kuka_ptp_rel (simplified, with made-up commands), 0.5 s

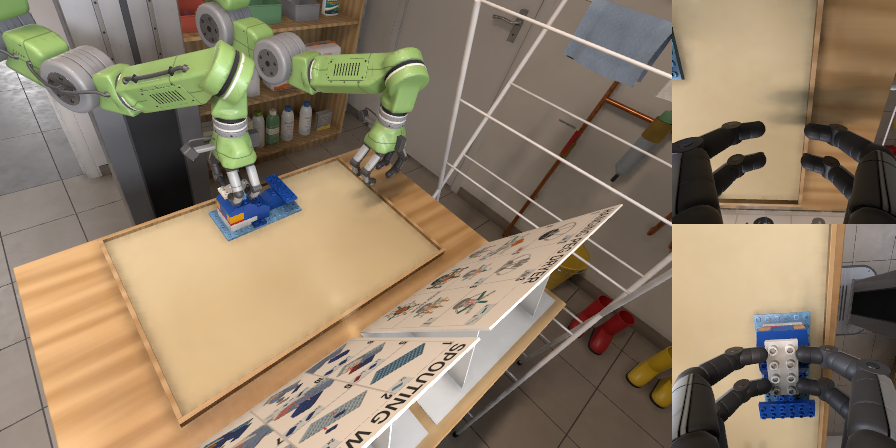R joints -36 -27 87 53 118 150 -24, 390 29 934, 0 0 -100, -100 2 0, 26, tips 19 -23 129, 18 19 129, -18 20 129, -18 -21 130. L joints 19 -11 82 40 124 142 16, 494 340 931, 0 0 -100, -1 100 0, 37, tips 18 27 130, 18 -26 131, -18 -26 130, -18 26 130. Torso joints 713. Base. Camera 920 -207 1448, -48 51 -71, 61 78 15

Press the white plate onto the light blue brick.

R: PTP_REL {A1 0.04, A2 -0.27, A3 2.01, A4 -1.19, A5 -1.15, A6 1.37, A7 -1.19}
R: GRIP(10.3)
R: SET_middle({middle_x 0.0, middle_y -0.9, middle_z -0.6})
L: PTP_REL {A1 0.01, A2 -0.06, A3 0.03, A4 0.04, A5 0.00, A6 0.00, A7 -0.01}
L: GRIP(37.2)
